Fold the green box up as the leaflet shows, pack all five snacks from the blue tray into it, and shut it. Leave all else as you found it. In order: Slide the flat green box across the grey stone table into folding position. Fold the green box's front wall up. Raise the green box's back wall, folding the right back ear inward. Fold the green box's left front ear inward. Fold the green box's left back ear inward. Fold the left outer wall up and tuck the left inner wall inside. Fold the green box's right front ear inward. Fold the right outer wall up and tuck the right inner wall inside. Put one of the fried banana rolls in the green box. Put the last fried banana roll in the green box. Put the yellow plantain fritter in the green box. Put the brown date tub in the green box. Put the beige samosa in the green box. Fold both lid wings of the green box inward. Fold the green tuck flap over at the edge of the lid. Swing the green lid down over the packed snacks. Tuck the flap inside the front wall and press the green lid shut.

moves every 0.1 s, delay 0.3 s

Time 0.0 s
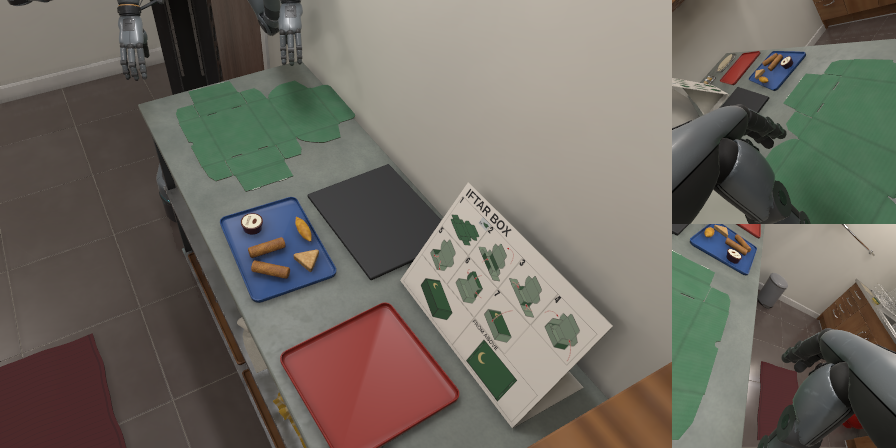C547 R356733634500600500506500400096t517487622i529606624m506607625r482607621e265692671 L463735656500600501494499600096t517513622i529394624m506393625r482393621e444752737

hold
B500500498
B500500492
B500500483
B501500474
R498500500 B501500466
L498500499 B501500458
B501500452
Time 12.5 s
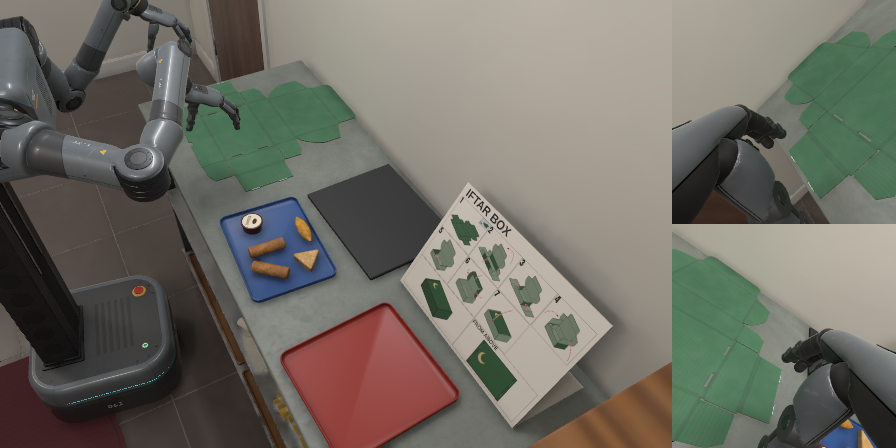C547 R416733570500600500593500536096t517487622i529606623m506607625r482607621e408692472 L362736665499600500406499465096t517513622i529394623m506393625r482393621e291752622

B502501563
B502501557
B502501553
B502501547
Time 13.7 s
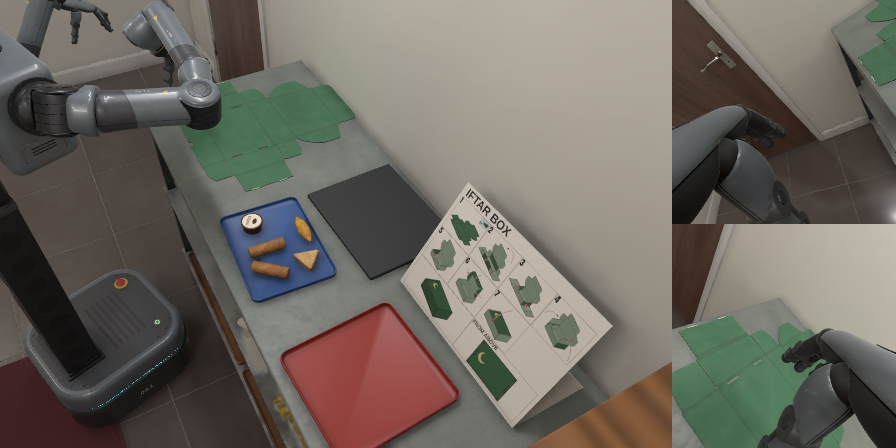C547 R389733617500600500570500572096t517487622i529606623m506607625r482607621e423692525 L301735681499600500430499429096t517513622i529394623m506393625r482393621e255751612

hold
hold
hold
B500500500
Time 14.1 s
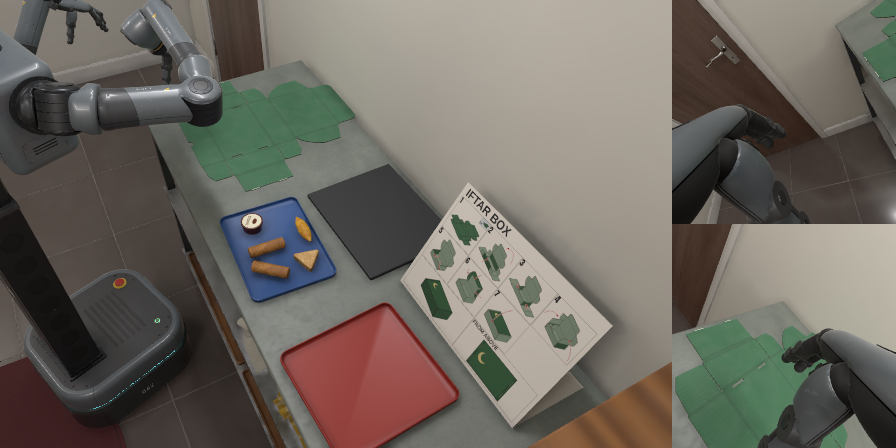C547 R389733618500600500569500573096t517487622i529606623m506607625r482607621e423692526 L300735681499600500431499428096t517513622i529394623m506393625r482393621e254752612

R499500500
R497502500500499502500
R493504499500498505500
R489506499499498509500
R484507499499497512500e500505497
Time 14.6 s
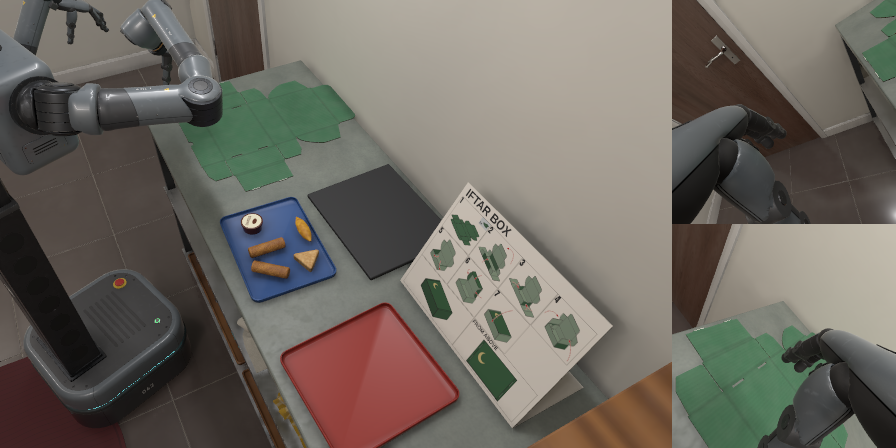C547 R388734618499600500568501573096t517487622i529606624m506607625r482607621e423693526 L300735681499600500431499428096t517513622i529394623m506393625r482393621e254752612

R479508498500496515500e499507496
R475507498500496519500e499511494
R472505499500497523500e499514493
R469501500501497526500e499515491
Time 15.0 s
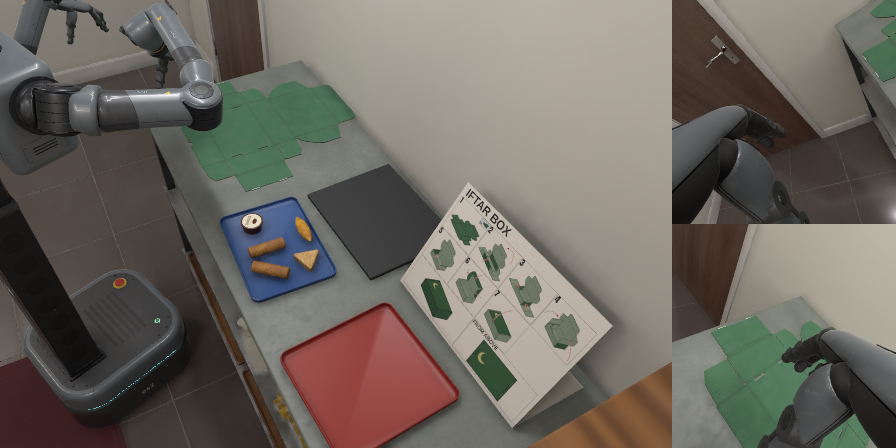C547 R381736618482598499564513576096t517487622i529606623m506607625r482607621e423695525 L300735681499600500431499428096t517513622i529394623m506393625r482393621e254752612

R468495501503498529500e499516488
R469489502504500532500e498518487
R473482505505502535500e497520486
R480474508506505537500e496520485
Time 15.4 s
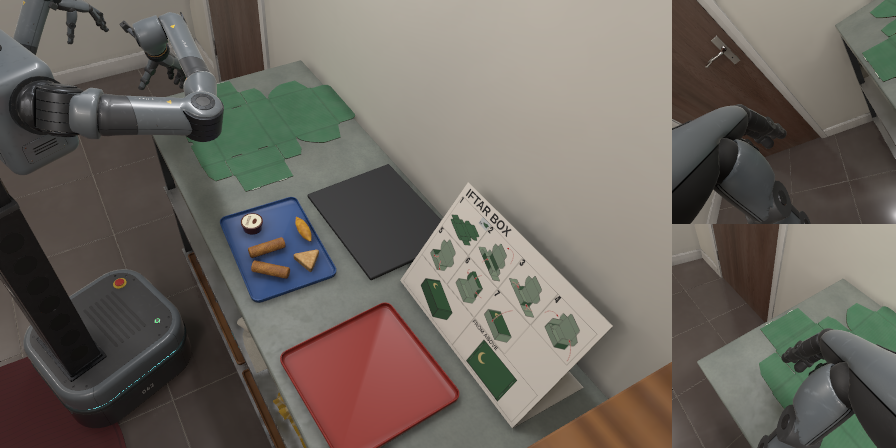C547 R366736618447585498551534579096t517487622i529606623m506607625r482607621e423702521 L300735681499600500431499428096t517513622i529394623m506393625r482393621e254751612

R489467512507509539500e495521483
R502463516508513541500e494522481
R518460520508518543500e493522480
R537461521507522543500e492521478
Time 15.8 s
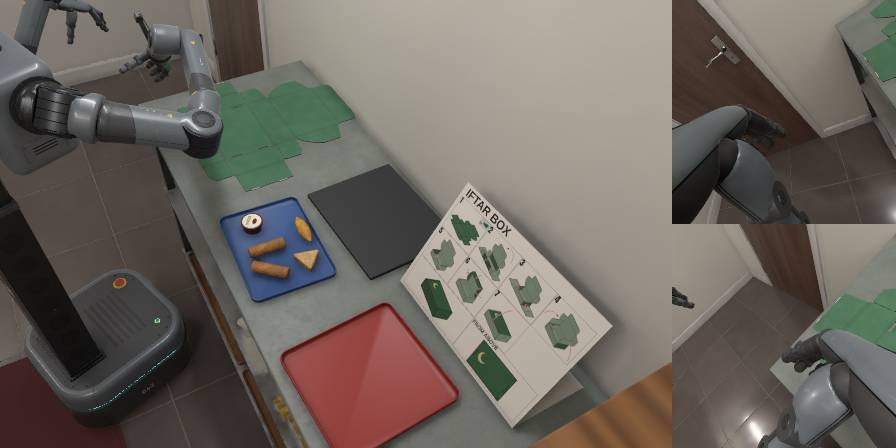C547 R356724621411546509534550580096t517487622i529606623m506607625r482607621e421710515 L300735681499600500431499428096t517513622i529394623m506393625r482393621e254751612

R554463521506526543500e490521478
R571469518505529544500e489521478
R585476513503532545500e489520479
R597486506501533546500e488518479
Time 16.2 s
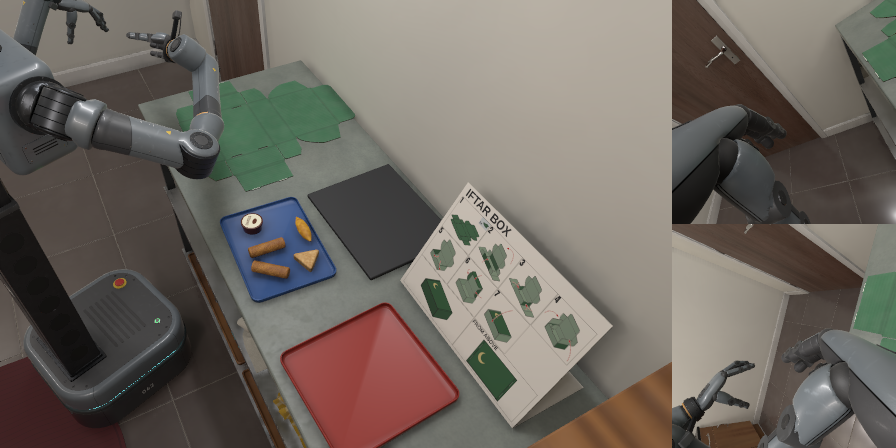C547 R367707630407491535523559578096t517487622i529606623m506607625r482607621e419716509 L300735681499600500431499428096t517513622i529394623m506393625r482393621e254752612

R601496496499533548500e487517480
R602507486498533550500e487516481
R597518477497531551500
R588529471497528553500e488512484
